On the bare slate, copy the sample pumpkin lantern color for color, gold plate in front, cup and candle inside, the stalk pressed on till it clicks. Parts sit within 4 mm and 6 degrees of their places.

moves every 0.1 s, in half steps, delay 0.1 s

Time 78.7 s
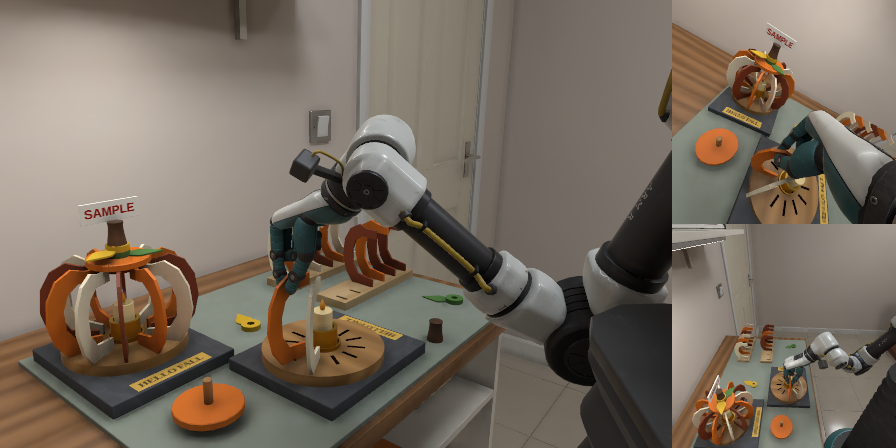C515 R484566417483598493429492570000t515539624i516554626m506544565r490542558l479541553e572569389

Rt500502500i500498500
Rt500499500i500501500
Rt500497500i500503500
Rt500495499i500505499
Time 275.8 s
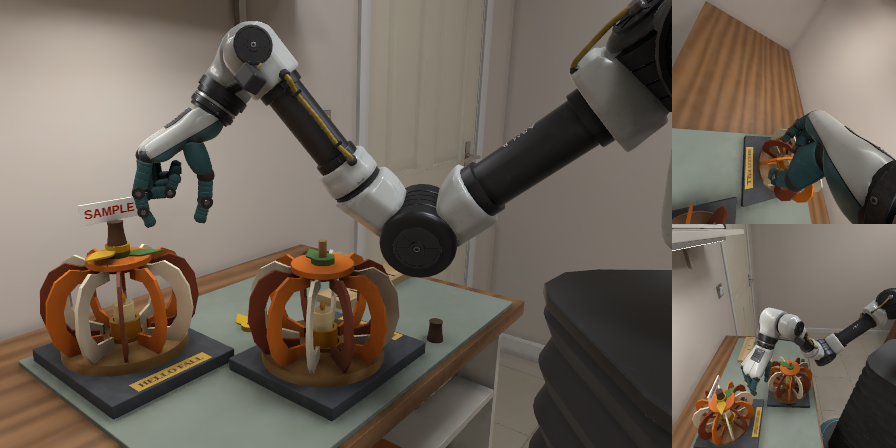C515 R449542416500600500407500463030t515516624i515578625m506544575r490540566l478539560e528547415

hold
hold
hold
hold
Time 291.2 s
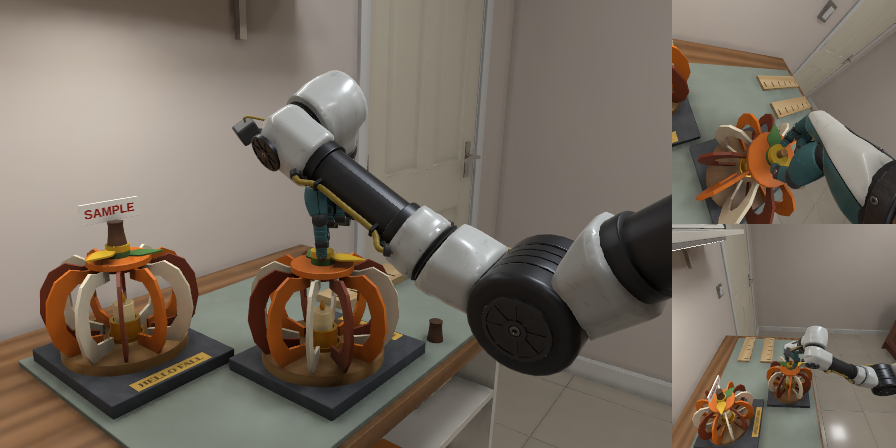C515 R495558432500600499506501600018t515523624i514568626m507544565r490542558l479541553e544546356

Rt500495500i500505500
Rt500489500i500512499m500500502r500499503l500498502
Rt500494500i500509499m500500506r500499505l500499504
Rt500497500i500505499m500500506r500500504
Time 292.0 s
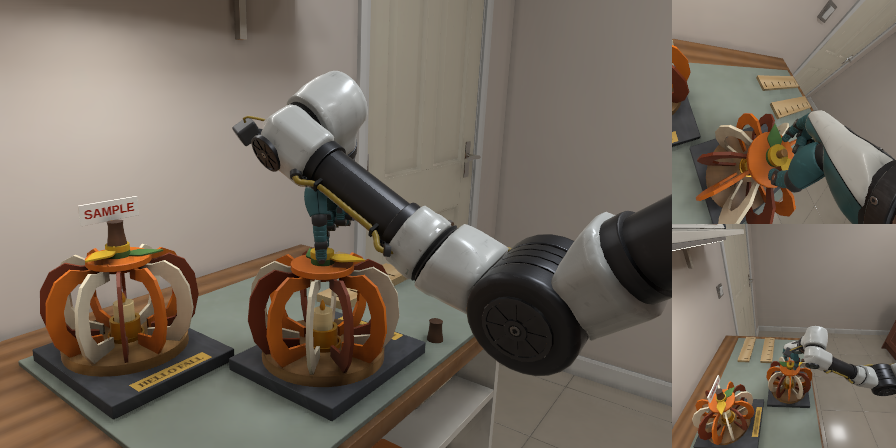C515 R495558432500600499506501600031t515516625i515578625m506544573r490541564l478540557e544546356

R501482496l500500501
R501466498r500499501
R501454498t500505500i500495500l501499501
R501442496
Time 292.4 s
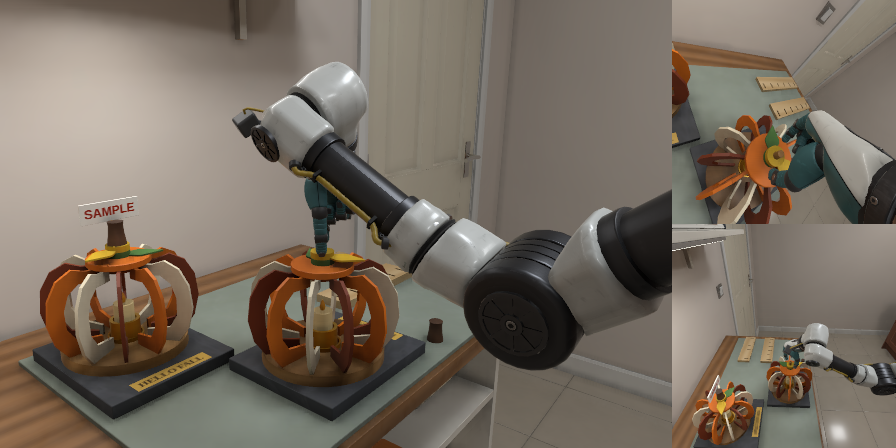C515 R495554432500600499506501600030t515516625i515578625m506544574r490540566l478540559e544546357

R503438497502498501500t500505500i500495500
R515454505t500503500i500497500
R531476515500496500500t500506499i500494499m500500497r500500497l500500498
R549504523500494500500t500502500i500497500m499500500r500501500l499500500
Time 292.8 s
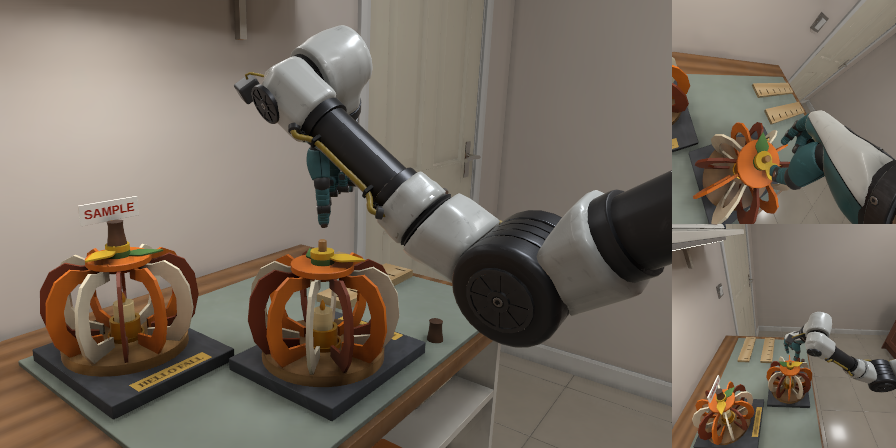C515 R497545433499600500505500600022t515521625i515572625m507544574r490540566l479539559e542542359

R562522529501492498500t500499500i500501500m500500501r500500501l500500501
R573540535501490498500t500498500m500500502
R578548537501488498500
R582558538500488500500
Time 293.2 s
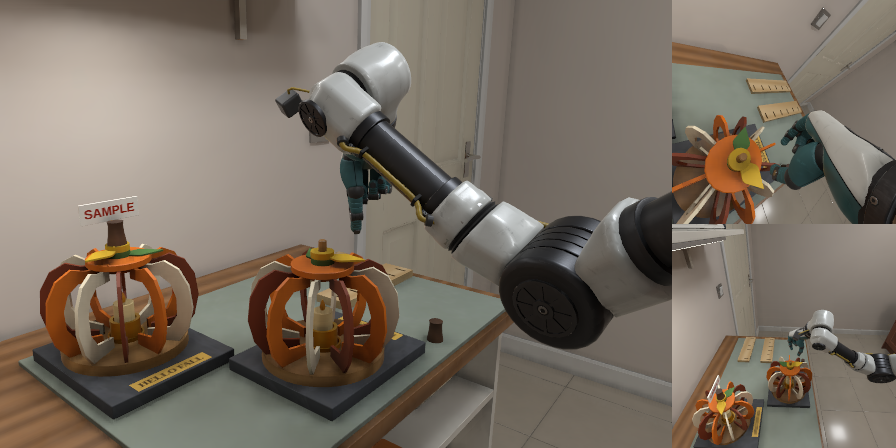C515 R509551439501600500499500600021t515522624i515572625m506543574r490540566l479539560e554545365

R583564536500488500500
R578574532500488500500
R572580531501486498500
R564586530500486500500
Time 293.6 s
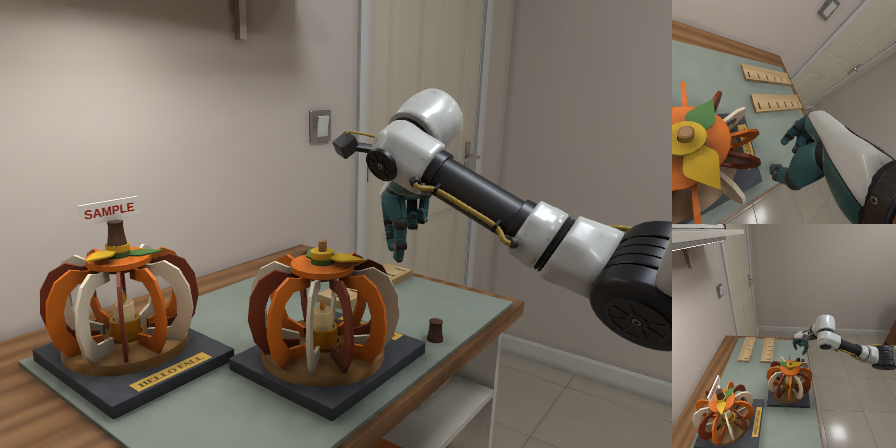C515 R525565446501600500491500600021t515522624i515572625m506544574r490540566l479539560e577547369

R560584529500488500500
R556578523499490502500
R551568517501490503500
R542554512501492503500
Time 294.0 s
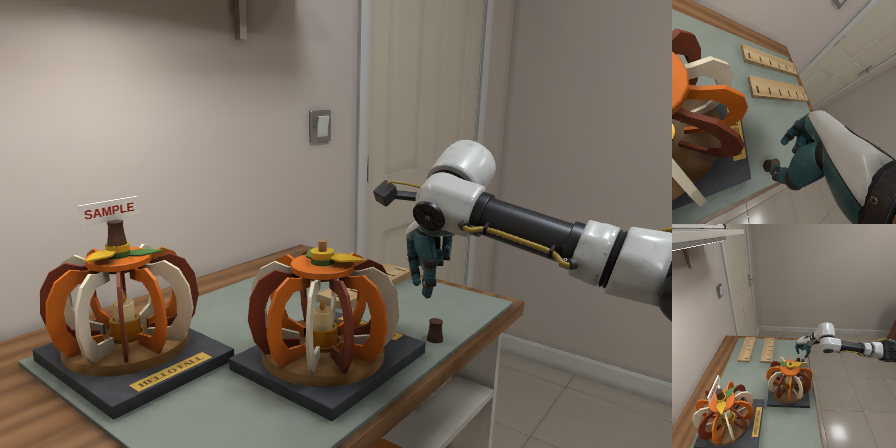C515 R536581452501600500482501598021t515522624i515572625m506544574r490540566l479539560e594546370

R533540509502494501500
R521526505
R512516502500498500500
R504504499500498500500
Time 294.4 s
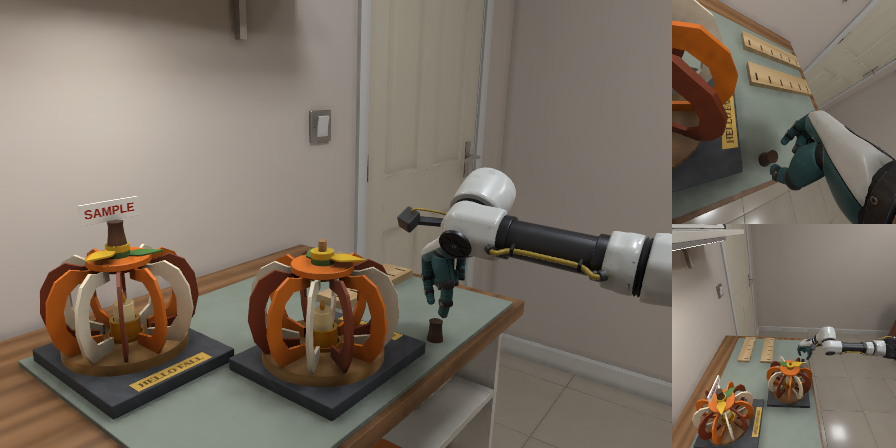C515 R542589454500600500479500598021t515522624i515572625m506544574r490540566l479539560e601545369

R503500499
hold
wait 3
R497496497
hold
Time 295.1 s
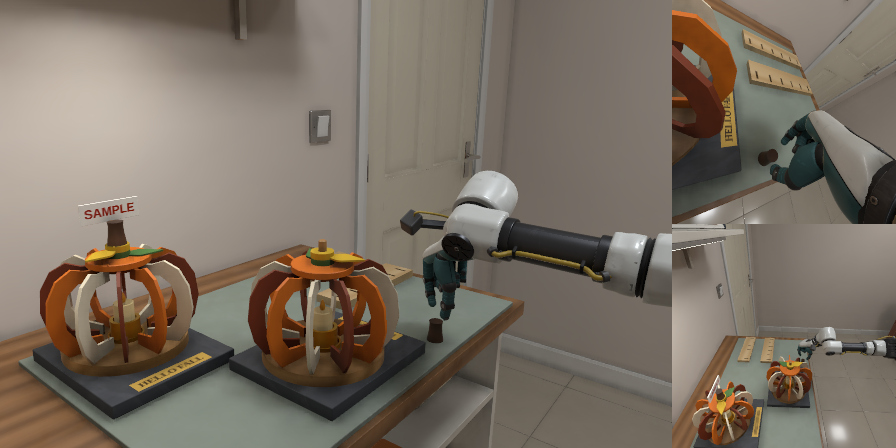C515 R543590454500600500478500598021t515522624i515572625m506544574r490540566l479539560e602545369

hold
R501498498
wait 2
R499504497
R498514499499500502500
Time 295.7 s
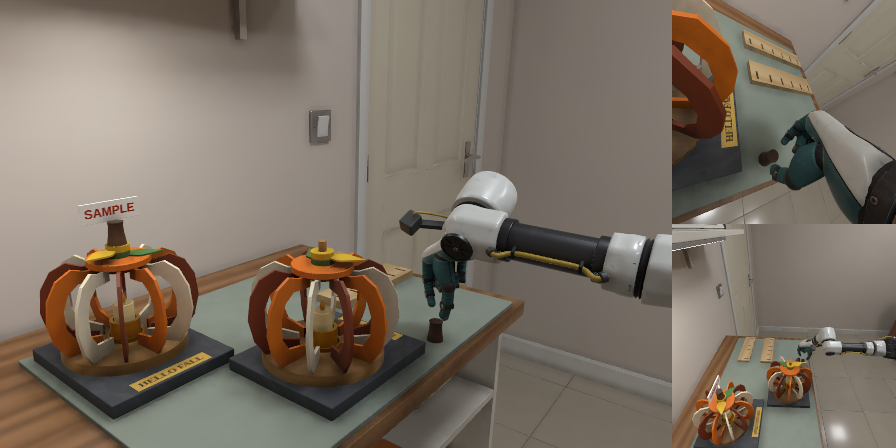C515 R542590454500600500478500598021t515522624i515572625m506544574r490540566l479539560e601545369

R498524499
R498528499
R499528497
R499524497
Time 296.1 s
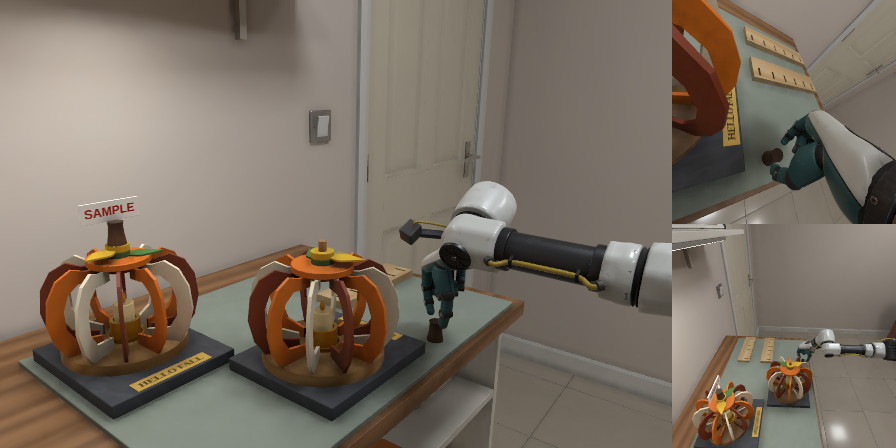C515 R542594454500600500478500598021t515522624i515572625m506544574r490540566l479539560e600547368

R501516498
R501510498
hold
hold
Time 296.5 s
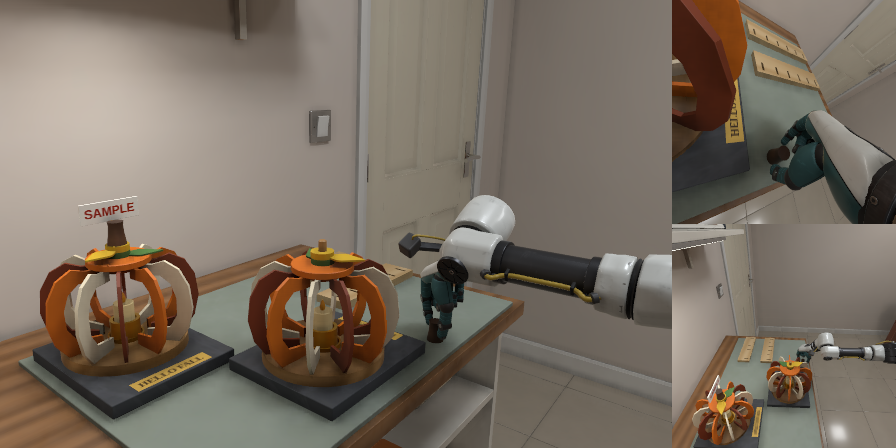C515 R542599454500600500478500598021t515522624i515572625m506544574r490540566l479539560e598549366

hold
Rt500505500i500496500
hold
Ri500496500
Rt500503500i500495500
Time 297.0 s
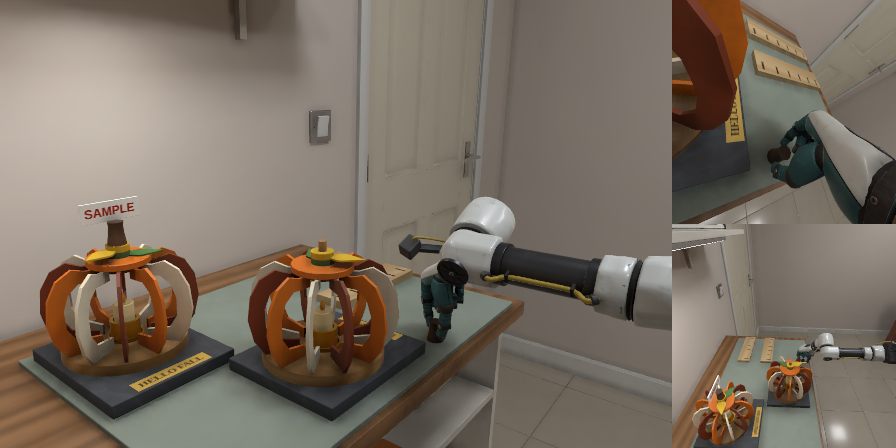C515 R542599454500600500478500598015t515526624i515569625m506544574r490540566l479539560e598549366

Rt500503500
Rt500503500i500495500
Rt500503500i500495500
Rt500504500i500495500
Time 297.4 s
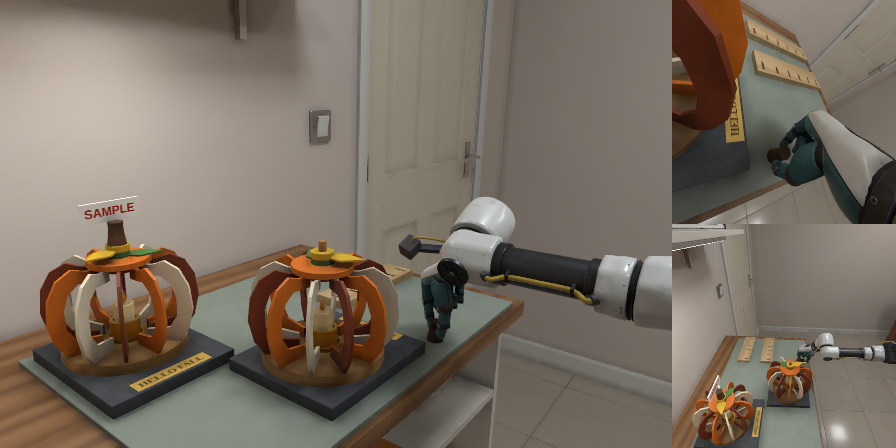C515 R542599454500600500478500598010t515529624i515564625m506544574r490540566l479539560e598549366

Rt500501500i500498500
Rt500505499i501495498m500500498r500500498l500500498
Rt500506498i501493497m500500497r500500497
Rt500509498i501492498l501500497
R499494496m500500497r500500497
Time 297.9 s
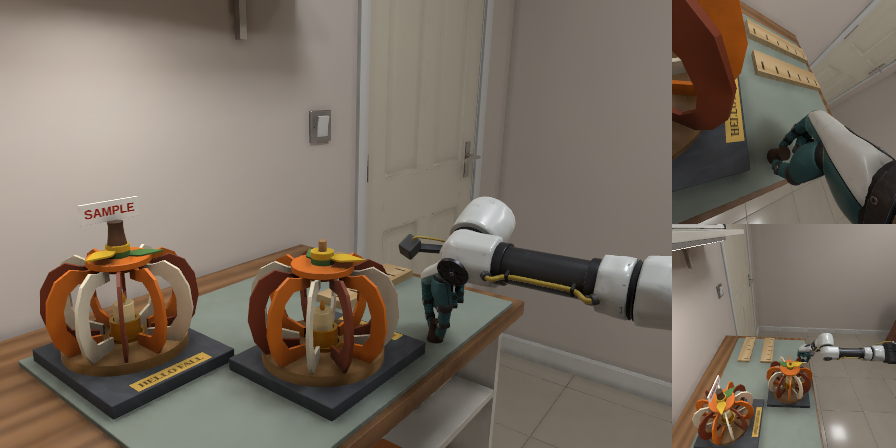C515 R542599454500600500478500598009t515529624i516562625m506544573r490540565l479539559e598549366

R499486496m500500497r500500497l501501497
R499472497i501492498m500500497
R496456499t501507498m500500497r500500497l500500498
R484442497m500500497l500500498
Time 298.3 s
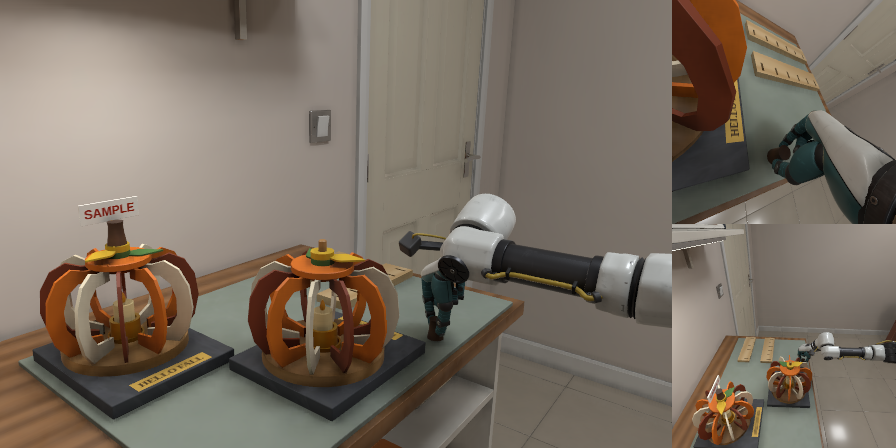C515 R542597454500600500478500598008t515530624i515563626m507544569r491540561l479540555e599548367

R470428496
R452418492m500500497r499501498l500501498
R439406488
R432400483500502500500
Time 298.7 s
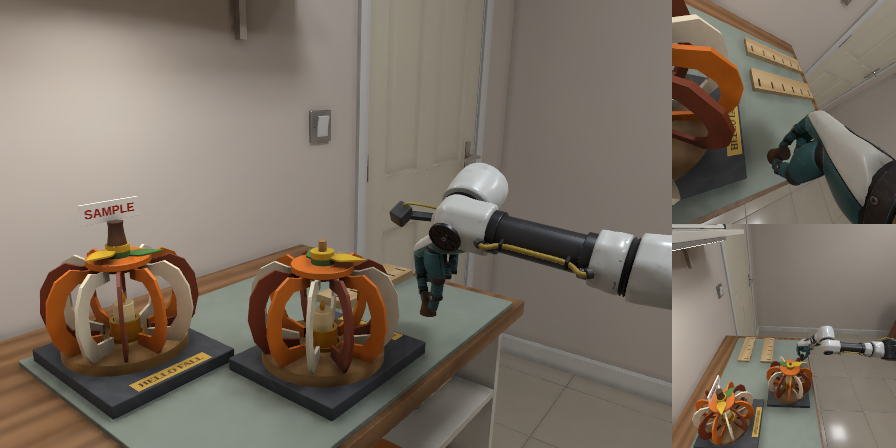C515 R537585454499600500478500598008t515530624i515562626m507544566r490540559l479540553e597546369

R430394481
R430396475m500501500r500502499l500501499
R429398466
R426408456
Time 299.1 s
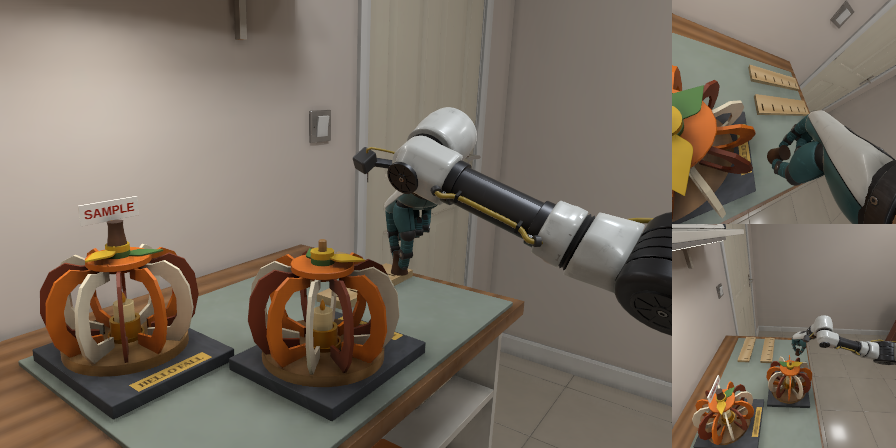C515 R524566451499600500479500598008t515530624i515562626m507544564r490541558l478541552e582545371

R421422446
R421440440
R425454439
R436470447500498500500
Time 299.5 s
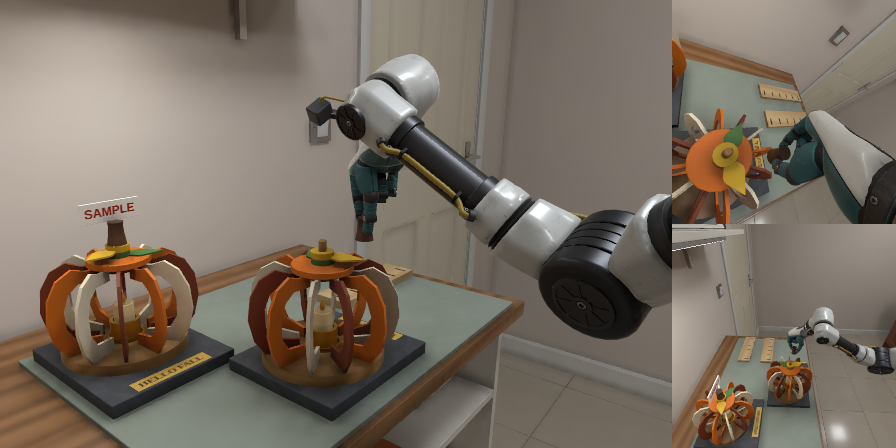C515 R509551442499600500479500598009t515530624i515563626m507545564r490542557l478542552e562544368

R448484455
R463494466
R474498477
R486500485
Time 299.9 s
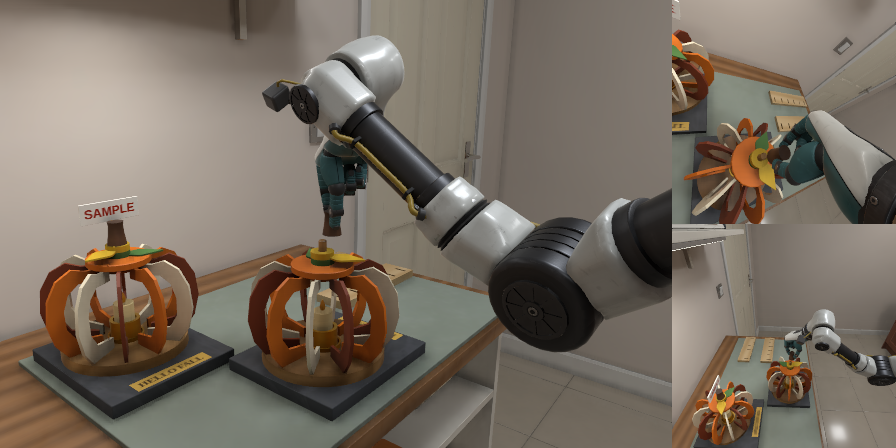C515 R498547433499600500478500598009t515530624i515563626m507545564r490542557l478542552e550545363

R494500492
hold
hold
hold
hold
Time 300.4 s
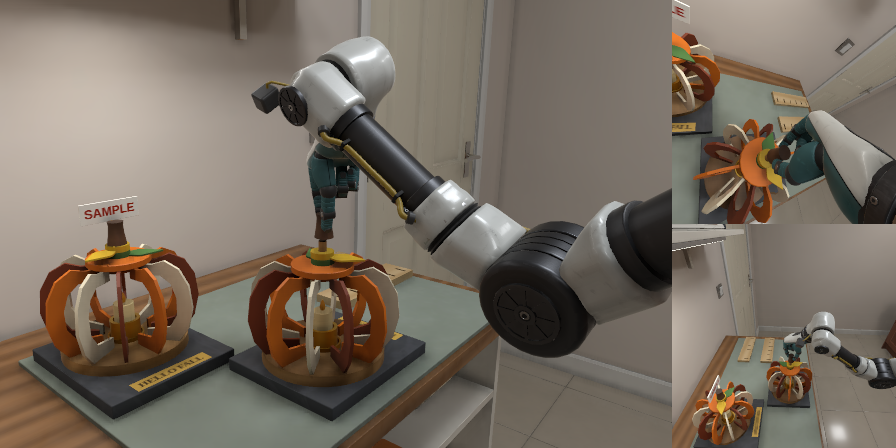C515 R496548432499600500478500598009t515530624i515563626m507545564r490542557l478542552e548545361

hold
R503494497
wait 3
R499500497
R497502497
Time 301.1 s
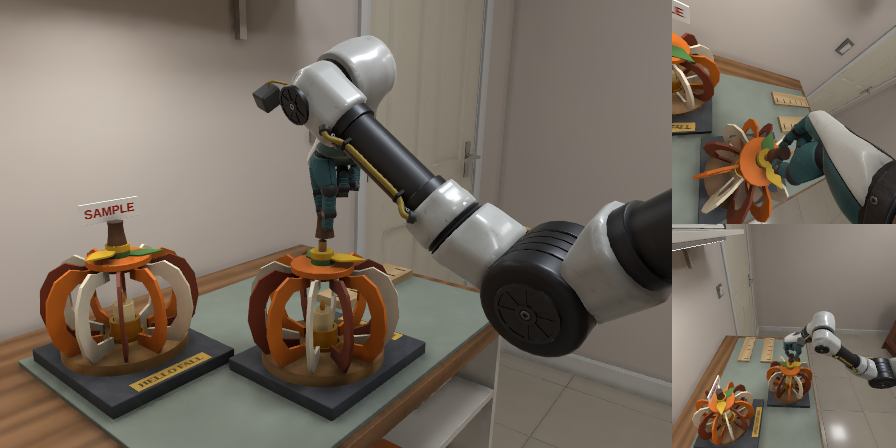C515 R496548432499600500478500598009t515530624i515563626m507545564r490542557l478542552e548545361

R497504497
R499502497
R501506498
R501508496
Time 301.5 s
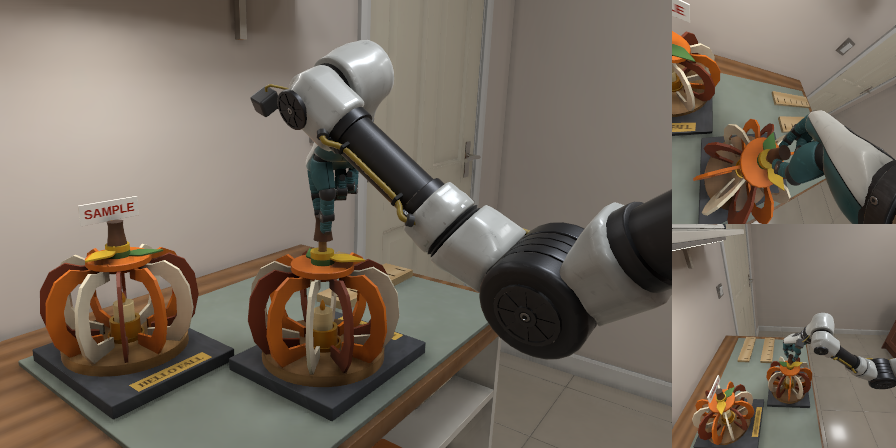C515 R495549432499600500478500598009t515530624i515563626m507545564r490542557l478542552e548545361

hold
hold
hold
R501500498
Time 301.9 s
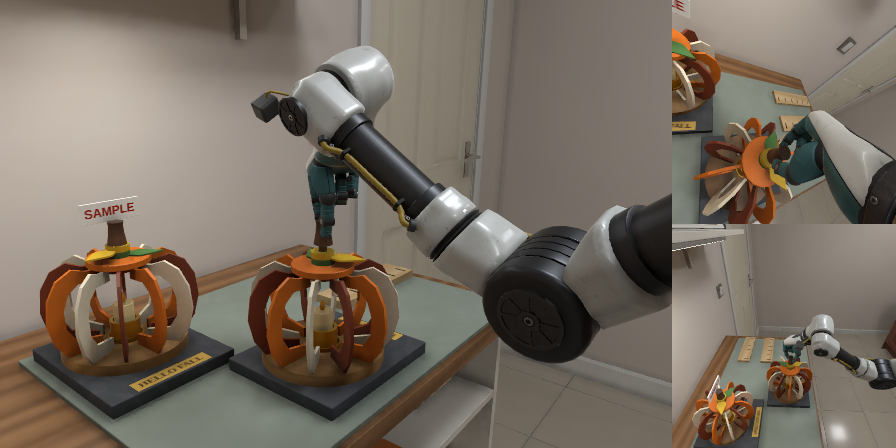C515 R496550432499600500478500598009t515530624i515563626m507545564r490542557l478542552e549546360

R501506498
R501510496t500506499l501499501
R501508496t500505499i501495499
Rt500502500i500498500l500500501
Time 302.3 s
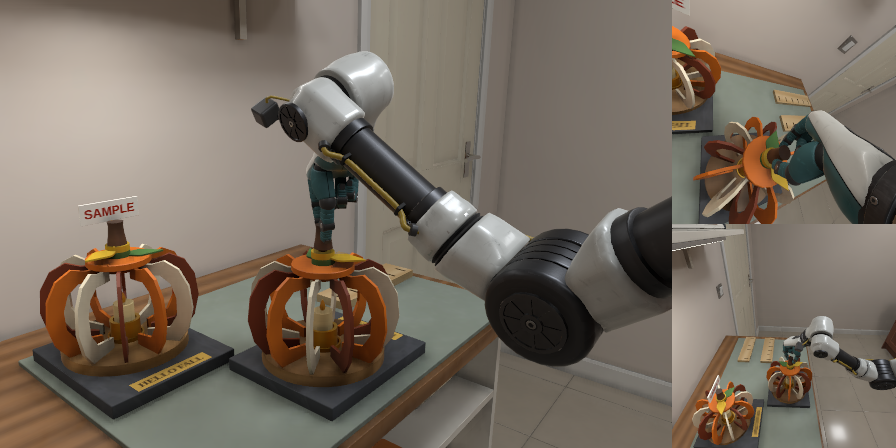C515 R496552432499600500478500598009t515530624i515562626m507545564r490542557l478541552e549546360

Rt500499500i500501500l500501499
Rt500497500i499503500
Rt500495500i500505500
Rt500492499i500509499m500500502r500498503l500499501
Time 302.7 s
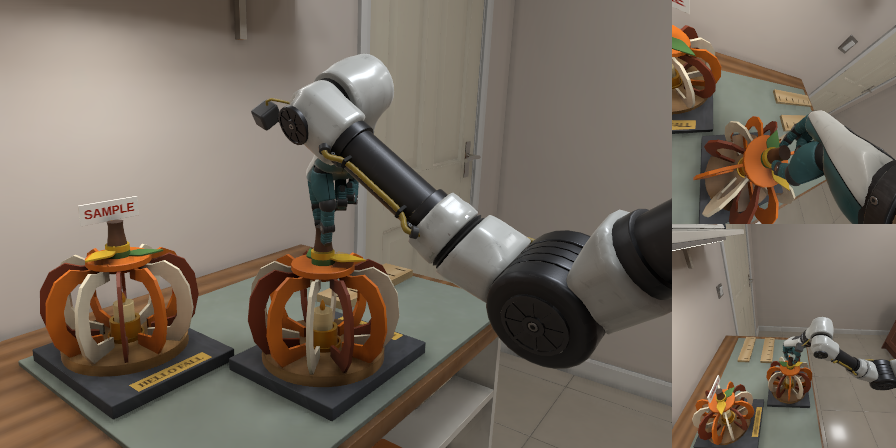C515 R496553432499600500478500598012t515528625i515565626m507545565r490542557l478542552e549547360

Rt500495500i500507500m500499507r500497504l501497503
Ri500504500r500499507l500499504
Ri499500500m499499507r500500505l500499503
R499488496t500501500i500499500l500500502
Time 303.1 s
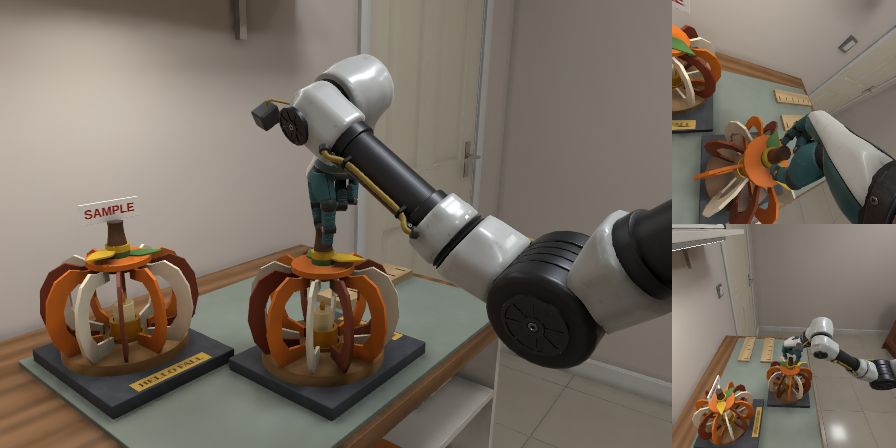C515 R496553432499600500478500598021t515522624i515572626m507544571r490540562l478540555e550547360

R497478495501500498500r500500502l500500502
R497466495r500500502
R499464496t500505500i500494500l501499503
R501470496
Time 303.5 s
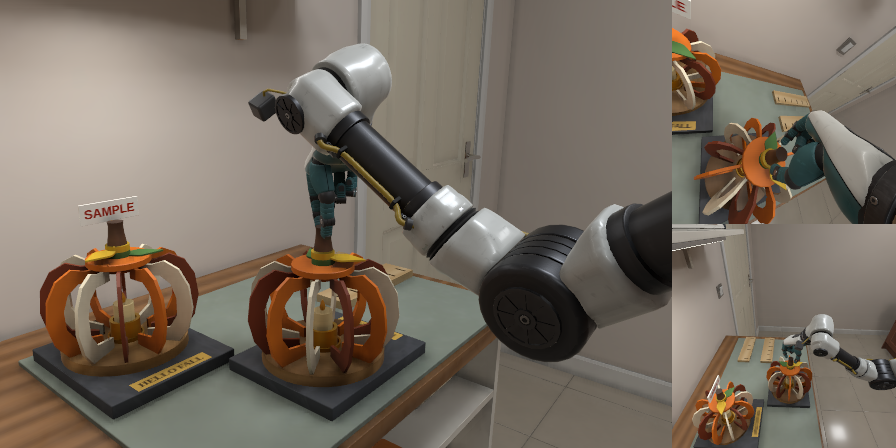C515 R495549432500600500478500598020t515523624i515572626m506543574r490540566l478540557e548545360

R501478496i500494500
Ri500496499l500500501
Rt501505499i501493498m500500498r500500498l500501499
Rt500501499i500497499m500500501r500500499l500501500
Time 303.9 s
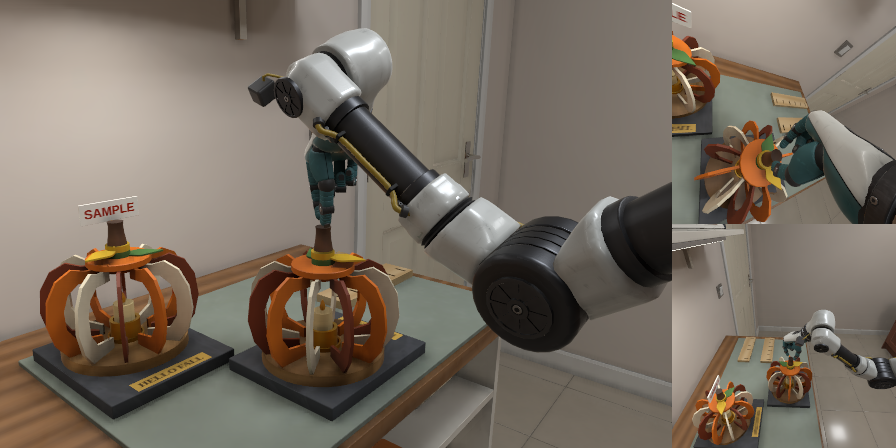C515 R495546432500600500478500598012t515527624i515565625m506543574r490540566l479539559e546544361

Rt500504499i500495499m500500499r500500498l500501499
Rt500502501i500499501m500500502r500500501l500500501
hold
Rt500502501i500498501
Rt500505500i500496500
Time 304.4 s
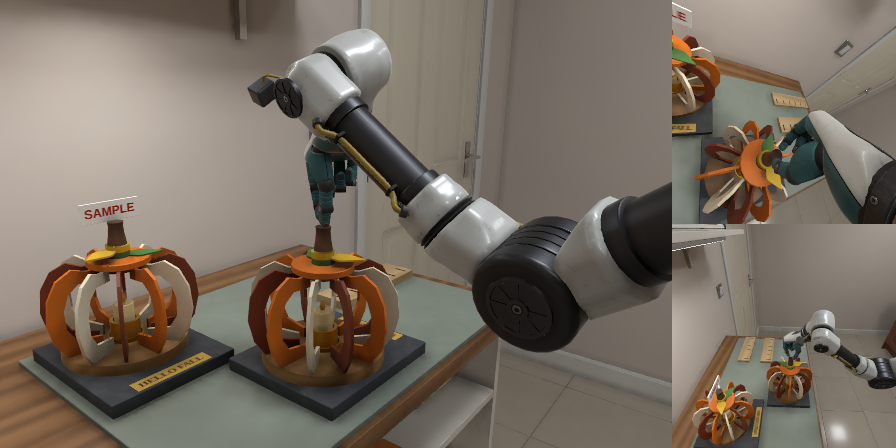C515 R495546432500600500478500598006t515531624i516561625m506543574r490540566l479539559e546544361

Rt499506500i500495500
Ri500495500
Rt500505500i501495500
Rt500505500i501495500
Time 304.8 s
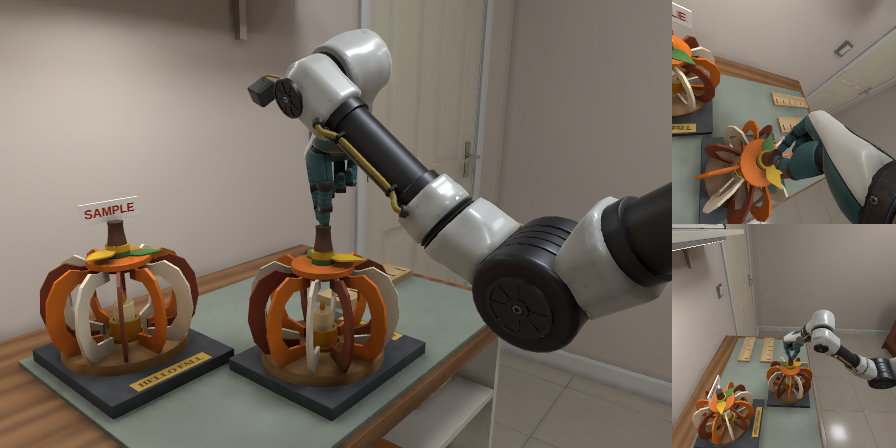C515 R495546432500600500478500598000t515537625i516556626m506543574r490540566l478539560e546544361

Rt500505500i500495500
R501498498t500504499i500496499m500500499
R501502498t501507497i501492497m500500497r500500497l500500498
R501508496t501506498i501495498l501500497
